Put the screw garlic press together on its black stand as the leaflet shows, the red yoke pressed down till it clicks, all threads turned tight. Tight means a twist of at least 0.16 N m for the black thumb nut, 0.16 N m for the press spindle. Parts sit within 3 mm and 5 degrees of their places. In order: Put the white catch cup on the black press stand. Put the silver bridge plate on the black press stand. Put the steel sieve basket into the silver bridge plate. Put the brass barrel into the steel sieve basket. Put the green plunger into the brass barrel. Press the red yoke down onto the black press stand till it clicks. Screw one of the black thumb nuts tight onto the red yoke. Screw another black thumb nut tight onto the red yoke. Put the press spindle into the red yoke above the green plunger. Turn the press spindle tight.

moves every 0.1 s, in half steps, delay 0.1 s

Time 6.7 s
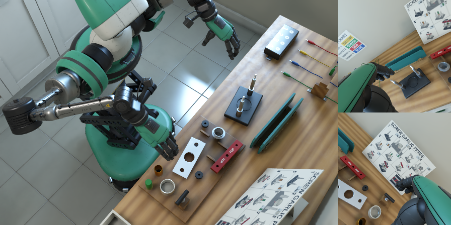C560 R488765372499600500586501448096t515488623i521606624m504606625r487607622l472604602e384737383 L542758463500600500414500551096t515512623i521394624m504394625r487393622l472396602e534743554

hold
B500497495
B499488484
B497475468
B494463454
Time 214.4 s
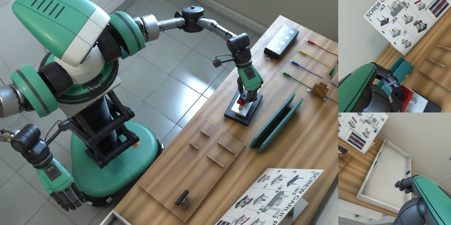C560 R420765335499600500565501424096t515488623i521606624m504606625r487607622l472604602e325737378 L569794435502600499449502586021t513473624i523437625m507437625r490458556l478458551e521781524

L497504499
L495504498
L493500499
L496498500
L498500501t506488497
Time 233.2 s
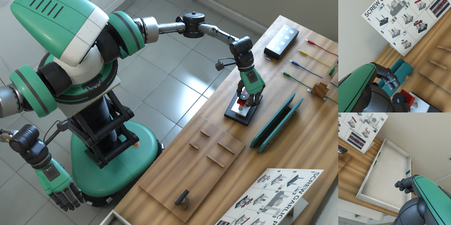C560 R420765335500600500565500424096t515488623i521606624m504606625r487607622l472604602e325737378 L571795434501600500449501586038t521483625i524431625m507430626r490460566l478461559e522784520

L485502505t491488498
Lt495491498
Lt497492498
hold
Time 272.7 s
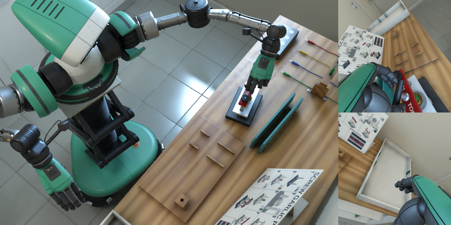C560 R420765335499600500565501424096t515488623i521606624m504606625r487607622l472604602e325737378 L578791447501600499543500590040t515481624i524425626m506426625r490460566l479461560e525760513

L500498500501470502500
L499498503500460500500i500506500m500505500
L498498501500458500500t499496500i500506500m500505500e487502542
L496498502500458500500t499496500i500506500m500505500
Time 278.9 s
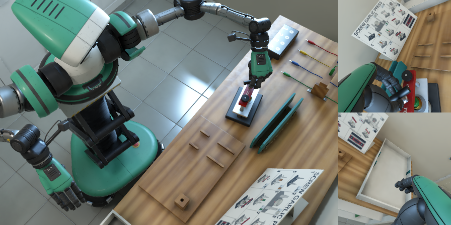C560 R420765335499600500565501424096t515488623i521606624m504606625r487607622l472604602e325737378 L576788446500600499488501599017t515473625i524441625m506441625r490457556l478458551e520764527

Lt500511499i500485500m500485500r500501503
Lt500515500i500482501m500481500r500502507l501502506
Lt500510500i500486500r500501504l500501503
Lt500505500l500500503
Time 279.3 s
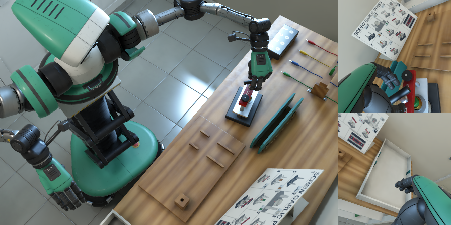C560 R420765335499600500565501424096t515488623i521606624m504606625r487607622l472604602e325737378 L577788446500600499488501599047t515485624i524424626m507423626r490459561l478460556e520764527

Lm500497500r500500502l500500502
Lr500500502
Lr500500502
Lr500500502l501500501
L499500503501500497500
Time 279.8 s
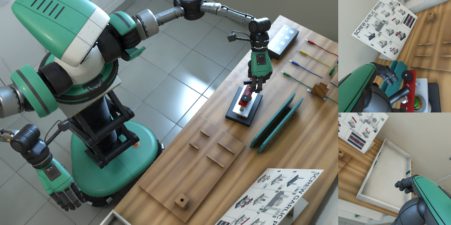C560 R420765335499600500565501424096t515488623i521606624m504606625r487607622l472604602e325737378 L577788447500600499488501599054t515488624i524419625m507419625r490459564l478460558e520764527

L497500504
L499500503502500499500l500501501
L487498504
L462500509
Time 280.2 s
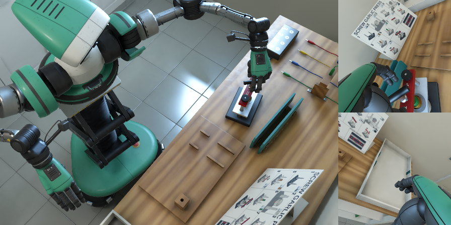C560 R420765335499600500565501424096t515488623i521606624m504606625r487607622l472604602e325737378 L576788447501600500488501599054t515488624i524419625m507418625r490459566l479461559e520765528

L450500520500494500500
L455500535500482500500
L475500545500472500500
L499500549500470500500
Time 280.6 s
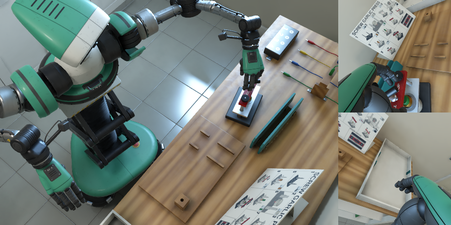C560 R420765335499600500565501424096t515488623i521606624m504606625r487607622l472604602e325737378 L568788452501600500480501598055t515488624i524419625m507418626r490459566l478461560e515769538

L522500545500470500500
L540500538501470502500m499505499
L551500524500468500500
L557506508501466502500
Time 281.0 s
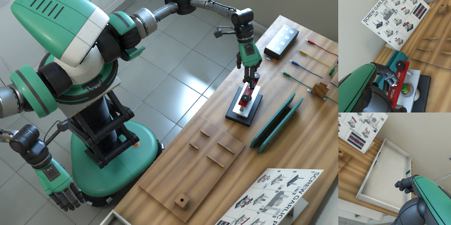C560 R420765335500600500565500424096t515488623i521606624m504606625r487607622l472604602e325737378 L571787460501600499461501592053t515488624i524419625m509422624r490459566l478461560e512770541

L544510486501466502500m497498500
L526510466501468502500m497498501
L503504450502468499500m499498501
L479502441502468499500i500496500
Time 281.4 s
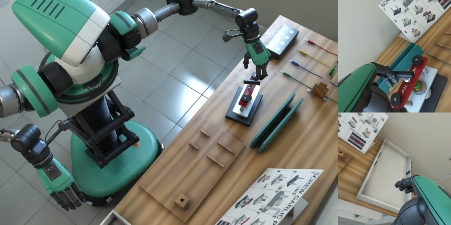C560 R421765335499600500565501424096t515488623i521606624m504606625r487607622l472604602e325737378 L578788457501600499442501581052t515488624i524422625m505420625r490459566l478461560e515769537

L460500444502470499500i500496501m501499500
L446500452500470500500i500496501
L443500469500470500500
L447502490500470500500i501501500
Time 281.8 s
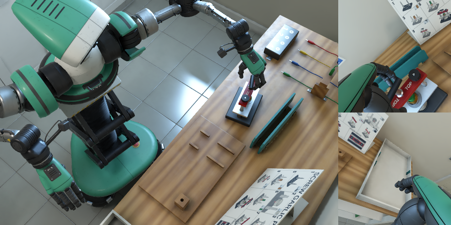C560 R421765335499600500565501424096t515488623i521606624m504606625r487607622l472604602e325737378 L571788447501600499426501567056t515488624i523416626m506418625r490459566l478461560e516768535

L458500514500470500500i501502500
L471500532501470502500i500502499m501503499
L491500546501476502500m500505499
L515500555i500501500
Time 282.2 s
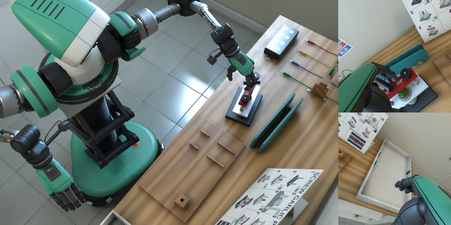C560 R420765335499600500565501424096t515488623i521606624m504606625r487607622l472604602e325737378 L563789449501600500414501551056t515488624i524418625m507415625r490459566l478461560e514769539

L537502555m498505500
L555508545501498502500
L559510516m498500501
L550508485m498498501
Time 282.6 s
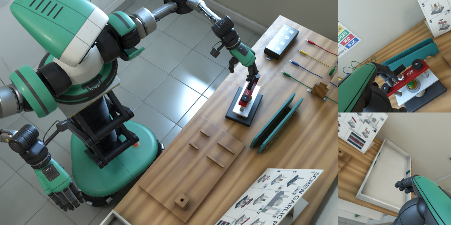C560 R420765335500600500565501424096t515488623i521606624m504606625r487607622l472604602e325737378 L570788459501600499412502548052t515488624i524419626m507422625r490459566l478461560e512770541

L530502457m500498500
L507500441i500497500m500498500
L484500439i500496500e521482466
Re499494503 L463500447i501497500e513482476
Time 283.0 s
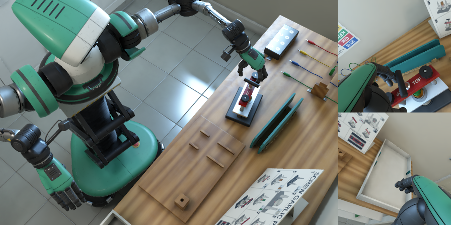C560 R421765335499600500565501424096t515488623i521606624m504606625r487607622l472604602e325737378 L575789451500600500412500547053t515488624i523419626m506419625r490459566l478461560e517767534

L451498466
L447500490
L455500517i500502500m501500500
L471500541m501503499
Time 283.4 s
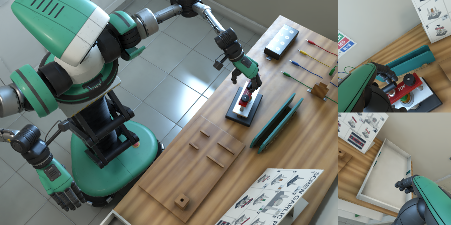C560 R421765335499600500565501424096t515488623i521606624m504606625r487607622l472604602e325736379 L566789445501600500412501548056t515488624i524417626m506416626r490459566l478461560e516767535

L492500557m500504499
L515498564i500501500m499505499
L537500558m498505500
L555508545
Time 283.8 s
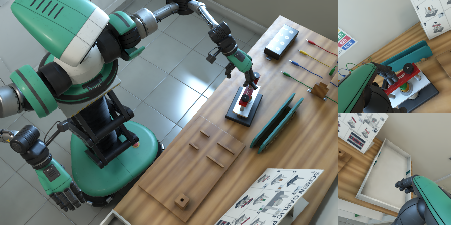C560 R420765335500600500565501424096t515488623i521606624m504606625r487607622l472604602e325736379 L564788454502600499413502549053t515488624i524418626m508421624r490459566l478461560e512770542

L558510515m498500501
L551508482
L530502457m499498500
L507500441i500496500m500498500
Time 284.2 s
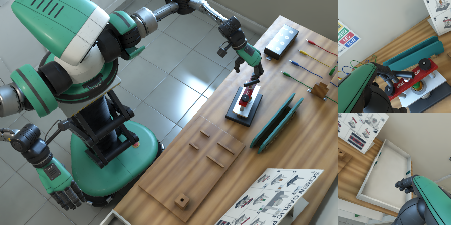C560 R421765336499600500565501424096t515488623i521606624m504606625r487607622l472604602e325736379 L574790456501600500412501548052t515488624i523422625m506421625r490459566l478461560e515769538

L484500439
L463500446i501497500
L451500466
L447498492
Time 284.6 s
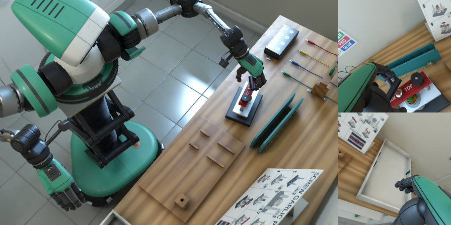C560 R421765335499600500565501424096t515488623i521606624m504606625r487607622l472604602e325736379 L571790445501600500412501548055t515488624i523416625m506419625r490459566l478461560e518767533

L456498519
L470498543i500502500
L492498557
L517498563m500505499e474520534
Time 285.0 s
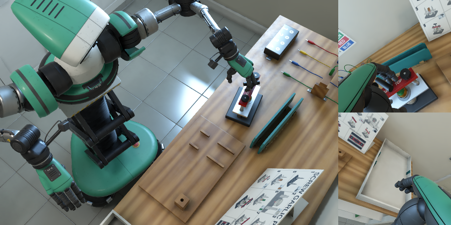C560 R420765335499600500565501424096t515488623i521606624m504606625r487607622l472604602e325736379 L563790449501600500412501548056t515488624i524418625m507415626r490459566l478461560e514769539

L538500557m498504499e484516521
L556508542e495508507
L557510513
L550508483m498499501
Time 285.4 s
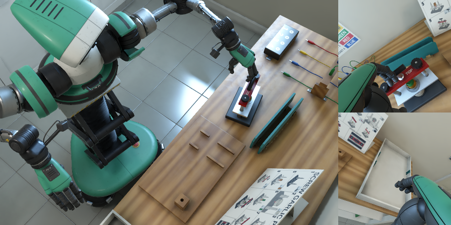C560 R420765335500600500565500424096t515488623i521606624m504606625r487607622l472604602e325737379 L570790458501600499412502548052t515488624i524420625m507421624r490459566l478461560e512771541

L529504459i500497500m500498501
L507500441i500496500
L494500445i501495500e520482468
L493500468e511488481
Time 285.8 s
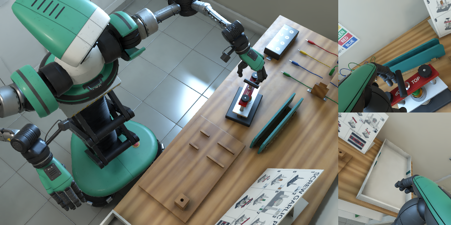C560 R421765335499600500565501424096t515488623i521606624m504606625r487607622l472604602e325737379 L574791450500600500412500548054t515488624i523419625m506419625r490459566l478461560e517768534

Le503494496
hold
L498498501i500501500
Li500502500
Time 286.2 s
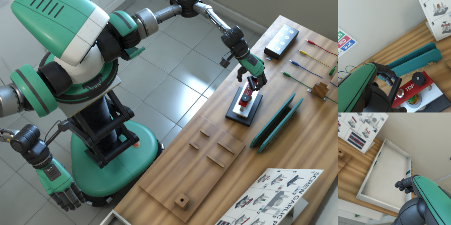C560 R420765335499600500565501424096t515488623i521606624m504606625r487607622l472604602e325736379 L574791448501600500412501548055t515488624i524416625m506419625r490459566l478461560e517767534

Li500503500
L500498500t500494500i500500501m500506500
L504498500t500488500i500499500m500511500
L507498501t500497500i500502500m500501500
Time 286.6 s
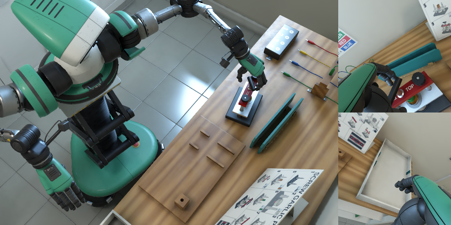C560 R420765335499600500565501424096t515488623i521606624m504606625r487607622l472604602e325736379 L574791448501600500412501548051t515485624i524416626m506422626r490459566l478461560e517767534

L509498500t500492499i499508499m500502499r500500498l500500498
L509500500t501486497i499514499m500506498r500500497l501500497
L509500500t500497500i500503500m500505500r500500501l501500500
L509500500t500500501i501503501m500504501l500500502
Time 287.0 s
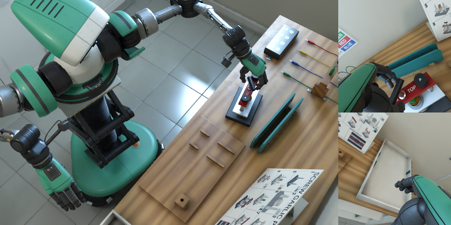C560 R420765335499600500565501424096t515488623i521606624m504606625r487607622l472604602e325736379 L576790448501600500412501548030t516472623i523426625m506429624r490460563l479461558e517767533

L508498498t500501501i500502500m500501500r500500502l500500502
L506498499500506500500t501490498i500508499m500505498r500500498l500499498
L504498500500516500500t500501500i500503500m501500500r500500501l501500500
L503498501500526500500t499498500m500500501r500500501
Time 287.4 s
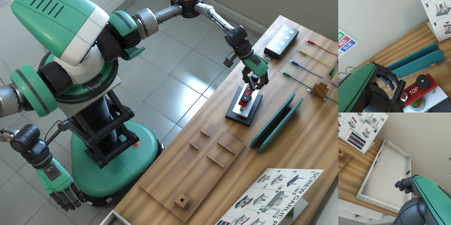C560 R420765335499600500565501424096t515488623i521606624m504606625r487607622l472604602e325736379 L577790448501600500413500550027t516473624i523430625m506433624r490460565l479461558e518767533

L503500501498530501500t498502500i500501500m500498501l500500501
L503500501498530501500t498501500
L503500501500530500500m500499500
L502498499499530498500t498500500
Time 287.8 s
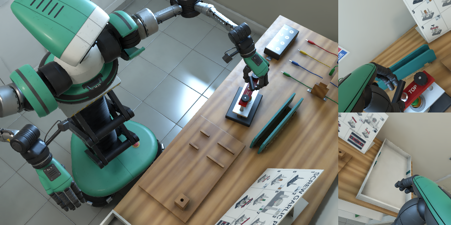C560 R420765335499600500565501424096t515488623i521606624m504606625r487607622l472604602e325736379 L577790448500600500425500566031t516476624i524430625m506431625r490460566l479461559e517767533

L500498500499532498500t497500500
L500498500500532500500
L501500502500530500500t497499500
L502500499498530501500
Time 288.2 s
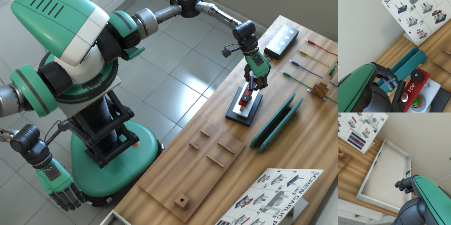C560 R420765335499600500565501424096t515488623i521606624m504606625r487607622l472604602e325736379 L578790447501600500441501581032t515477625i524430625m506431625r490460566l479461559e517767533

L502500499498530501500t498498499
L502498499500530500500
L500498500500530500500t498497499
L500498500500532500500t498497500
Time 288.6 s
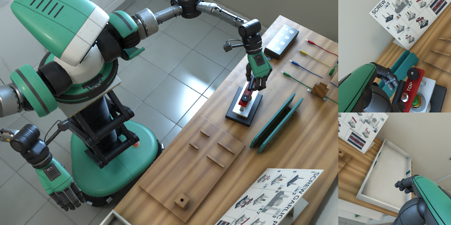C560 R420765335499600500565501424096t515488623i521606624m504606625r487607622l472604602e325736379 L578790447500600500458501591032t516478624i524430625m506431625r490460566l479461559e518767531

L502498499500532500500t499492499i500503500m500503499r500500499
L502498499500530500500t499486497i500506499m500506498r500500497l500500497
L500500500498530501500t499484496i499507498m500506498l501500497
L499500498498532501500t497489497i500505498m500503499r500500497
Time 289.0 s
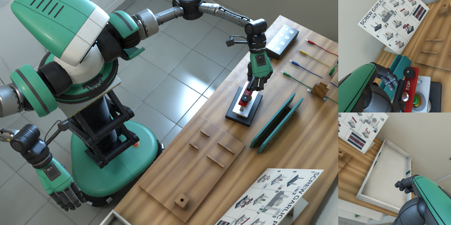C560 R420765335499600500565501424096t515488623i521606624m504606625r487607622l472604602e325736379 L578790448500600500478501598028t518476624i524430625m506435624r490460564l479461558e520767529

L501498497500532500500t496494498i500504499m500499500r500500497l501499498
L500498496500532500500t496497499i500503500m500497501l500500498
L500498496500532500500t495497499r500500497l500500498
L499498498500528500500t494492498i500505499m500499500r500500497l500500498e508490480
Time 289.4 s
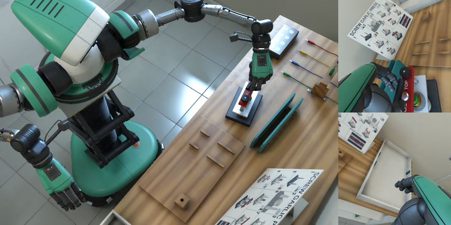C560 R420765335499600500565501424096t515488623i521606624m504606625r487607622l472604602e325736379 L578790447500600499499501600030t519477624i523429625m506434624r490460561l479460555e522766524

L499498498500520500500t493490498i501506499m500501500l500499498
L499498498500514500500r500499498l500499498
L500500500500498500500t492490498
Lm500501500r499499498l500499499
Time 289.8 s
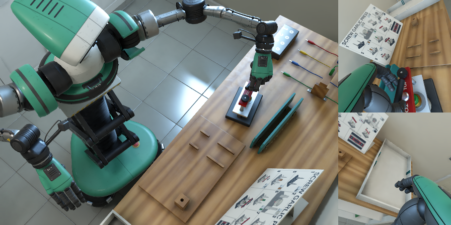C560 R420765335499600500565501424096t515488623i521606624m504606625r487607622l472604602e325736379 L578791447500600499511501599029t519476624i523430625m506435624r490459558l479459552e522765522

Ll500499499
Lr500499499
hold
L500500500500498500500t495494499i500504499
L500500500500486500500t499499500i500501500
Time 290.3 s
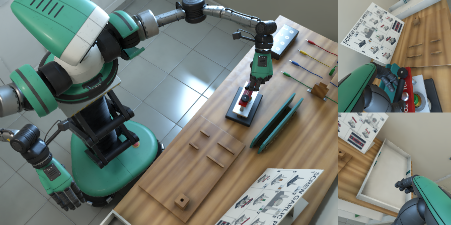C560 R420765335499600500565501424096t515488623i521606624m504606625r487607622l472604602e325736379 L578791447500600499507501600028t518476624i523430625m506436624r490458557l478458551e522765523

L500500500500480500500t500501500i500499500m500499500r499501500
L500498500500482500500t500502500i500498500m500498500
L500490500500488500500t500502500i500497500m500497500
L498466501t500503500i500497500m500497500
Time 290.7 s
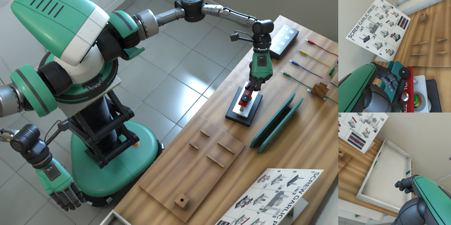C560 R420765335499600500565501424096t515488623i521606624m504606625r487607622l472604602e325736379 L578790447500600499495501600031t518478625i523428625m506434624r490459557l478458551e521766526

L492444511500494500500t500506500i500493500m500491501r500500502l500501501
L469442537502484499500t499507500m500489501l501503503
L445458566502472499500t498506500r500501506l501502505
L430478582502464499500m500495501r500501504l500501503
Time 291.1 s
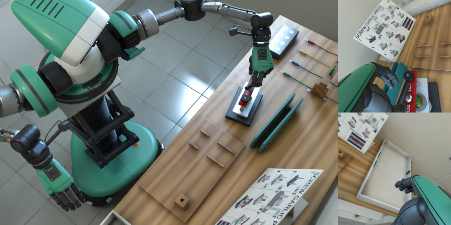C560 R421765335499600500565501424096t515488623i521606624m504606625r487607622l472604602e325736379 L574781451500600499486501599046t517484625i524422625m506424625r490459559l478460553e518766533

L430492582503464501500l500500502
L443500567503470501500t499500500r500500502l500500502
L461502548501480502500
L480502523501490502500r500500502
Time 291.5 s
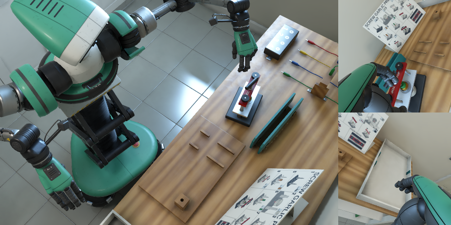C560 R420765336499600500565501424096t515488623i521606624m504606625r487607622l472604602e325736379 L562779466501600500464500593050t516486625i524421625m507421626r490460563l478461557e507771547

L493500508r500500502l501500502
hold
Lr500500502
Ll500500501
